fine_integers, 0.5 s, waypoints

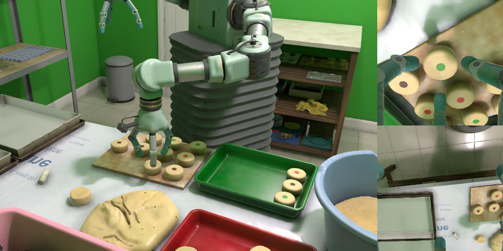R 449 -55 333, 0 0 -100, 0 100 0, 142, tips 0 -82 147, 71 41 147, -71 41 147. L 546 406 67, 0 0 -100, 61 -79 0, 60, tips 0 38 146, 33 -19 147, -33 -19 147. Base. Camera 963 1281 649, -47 -76 -45, -86 52 2
44933,-5535,33340,-41,-31387,2,14210,0,-8183,14668,7071,4081,14673,-7069,4080,14674,54632,40599,6689,-29741,-10106,-14,6001,0,3811,14639,3290,-1887,14668,-3289,-1898,14665,0,0,0

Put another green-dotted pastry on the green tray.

44907,-5522,33352,-41,-31381,-5,14210,0,-8180,14669,7068,4079,14675,-7068,4079,14675,54656,40613,4254,-29755,-10102,-46,5991,0,3738,14641,3264,-1884,14660,-3298,-1915,14661,-11,-8,-4
